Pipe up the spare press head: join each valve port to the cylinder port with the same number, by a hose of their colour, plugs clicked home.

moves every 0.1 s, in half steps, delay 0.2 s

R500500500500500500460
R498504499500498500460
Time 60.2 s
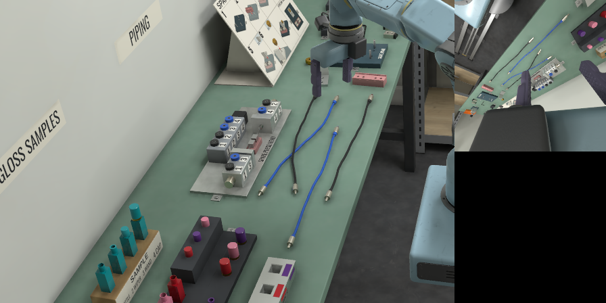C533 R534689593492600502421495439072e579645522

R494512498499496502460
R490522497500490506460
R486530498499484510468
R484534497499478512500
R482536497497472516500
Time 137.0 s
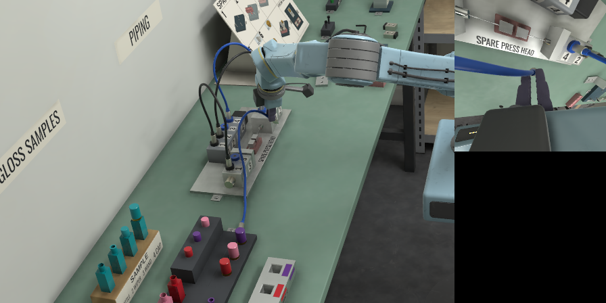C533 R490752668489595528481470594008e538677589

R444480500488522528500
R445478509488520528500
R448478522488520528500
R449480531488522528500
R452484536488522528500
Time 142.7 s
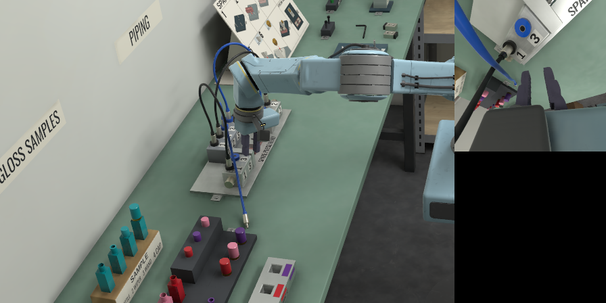C533 R476752628486599492583516553020e542680579

R487506436476526483500
R482508439476524483500
R480512440476524483500
R479518444476524483500
R482524449477522485500
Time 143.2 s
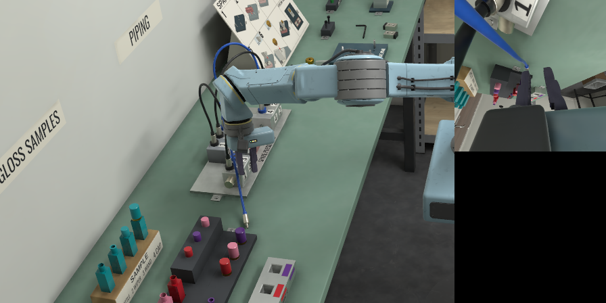C533 R473754610498596472595510528020e540683580

R486530463481520486500
R492530477486514490500
R496526486491508495500
R500518494496504499500
hold
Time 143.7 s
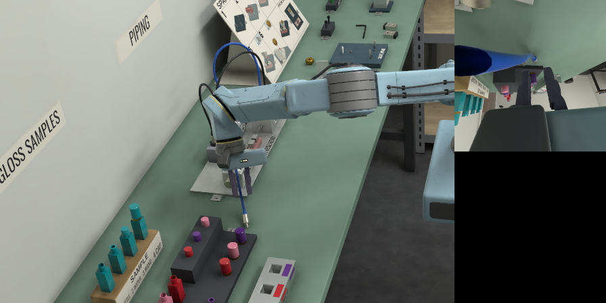C533 R469761600504590456600500510020e535691582

hold
hold
R501506496
R500516492498500499500
R502526486
R504532485498498499500
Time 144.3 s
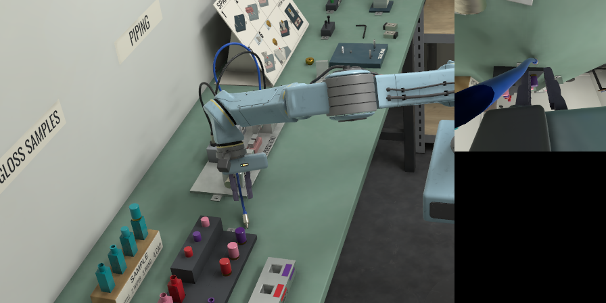C533 R469763599504589456600500508020e535692581

R504528485
R501520490
R500510494
hold
R500500500
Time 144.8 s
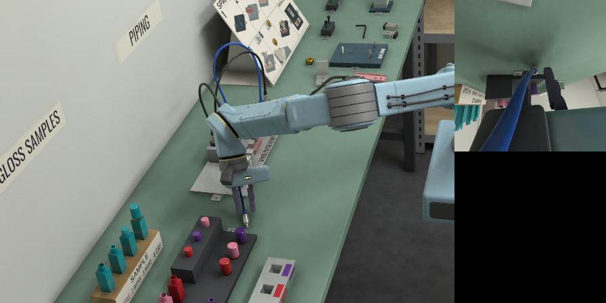C533 R470770596504589454600500509020e534697580

hold
R500500500500500500479
hold
R500500500
hold
hold
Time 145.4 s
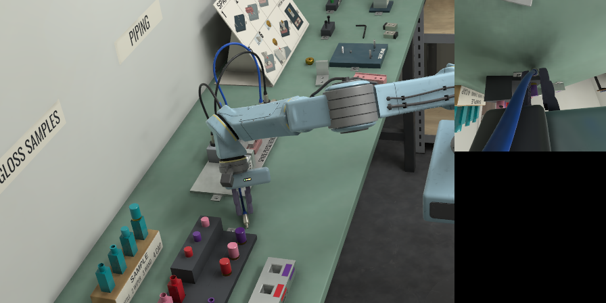C533 R470770595504589454600500509009e534697579

hold
R500498500
R500490500
R500482500503496503500
R501470504508490507500
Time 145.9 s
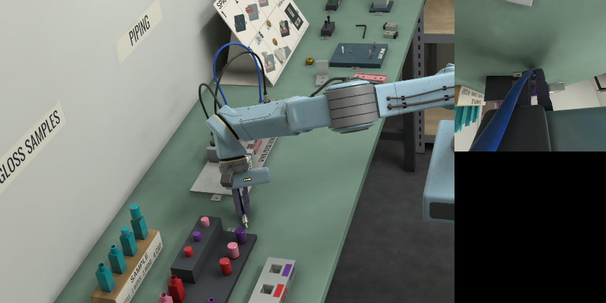C533 R470770595504589454600500509008e534697579

R501464511514486510500
R500462523519482514500
R501464534522478517500
R503468540522476517500
R502470544522476517500
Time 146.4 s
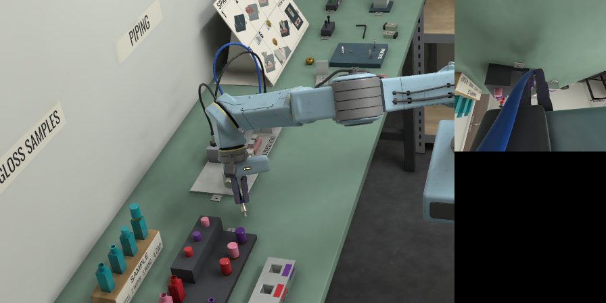C533 R470762598502593463598506520008e538692577

R503472547524476517500
R506474545524476519500
R507474548524474519500
R507476548524476517500
R509476548524476517500
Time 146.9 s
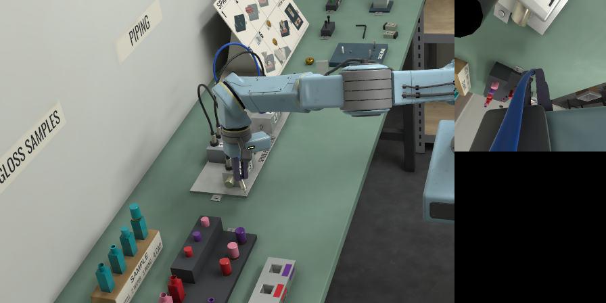C533 R471754610491598483588515544008e542686574

R507476548524476517500
R505478547524476517500
R503480547522478517500
R502482544522478517500
R500482542524476517500
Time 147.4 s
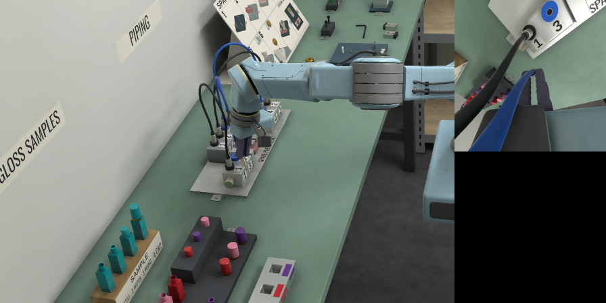C533 R472747623477597501572516567008e547681572

R495486538524476517500
R491488537524476517500
R486494533524476517500
R484500527522478519500
R484512520520480516500e496504501
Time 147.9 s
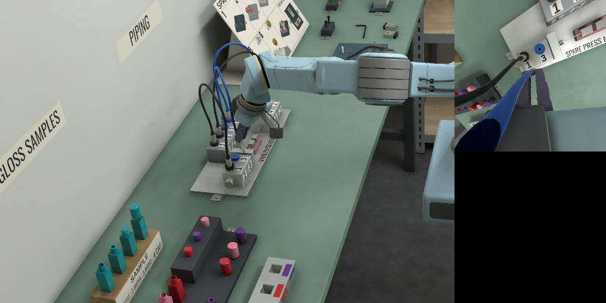C533 R471743634459590514552510585008e549678571

R483520516517482513500
R487520509512488508500
R493518504507494504500
R498510501
hold
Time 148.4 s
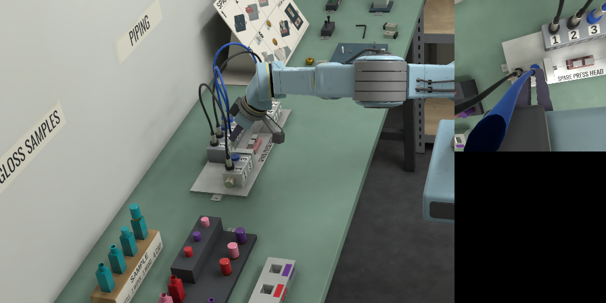C533 R467746639445581520535500594008e548681571

R500500500
hold
R500502500499500502500
R501506498498500506500
R501512498497500510500
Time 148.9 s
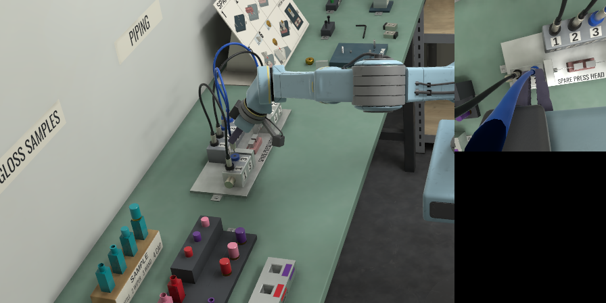C533 R467747639444580521534500594008e547682570

R501514498
R500512500
R500512500
R500516500
R500518500498500499500
